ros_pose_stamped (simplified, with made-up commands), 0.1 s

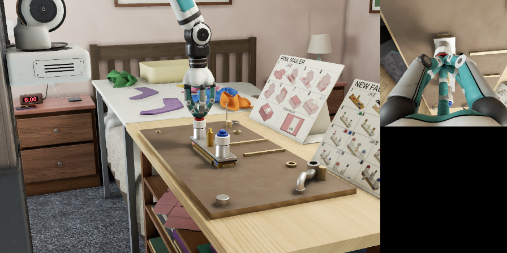R 521 30 132, 1 0 -100, 48 -88 0, 6, tips 0 -11 147, 11 -4 147, 7 9 147, -7 9 147, -12 -4 147. Base. Camera 5 -1262 457, 34 90 -26, 93 -36 -2
pose: {position: {x: 0.5207, y: 0.0299, z: 0.1322}, orientation: {x: 0.969, y: 0.246, z: 0.002, w: 0.002}}
gripper: {position: 0.0061}
thumb: {thumb_x: 0.0000, thumb_y: -0.0107, thumb_z: 0.1467}
index: {index_x: 0.0115, index_y: -0.0037, index_z: 0.1474}
middle: {middle_x: 0.0067, middle_y: 0.0090, middle_z: 0.1473}
ring: {ring_x: -0.0069, ring_y: 0.0088, ring_z: 0.1469}
little: {little_x: -0.0117, little_y: -0.0041, little_z: 0.1471}
base: {forward: 0.0000, left: 0.0000, turn_left: 0.000}

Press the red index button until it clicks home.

pose: {position: {x: 0.5175, y: 0.0297, z: 0.1195}, orientation: {x: 0.969, y: 0.246, z: -0.002, w: 0.000}}
gripper: {position: 0.0009}
thumb: {thumb_x: 0.0000, thumb_y: -0.0097, thumb_z: 0.1463}
index: {index_x: 0.0068, index_y: -0.0028, index_z: 0.1455}
middle: {middle_x: 0.0051, middle_y: 0.0076, middle_z: 0.1469}
ring: {ring_x: -0.0039, ring_y: 0.0068, ring_z: 0.1459}
little: {little_x: -0.0065, little_y: -0.0022, little_z: 0.1463}
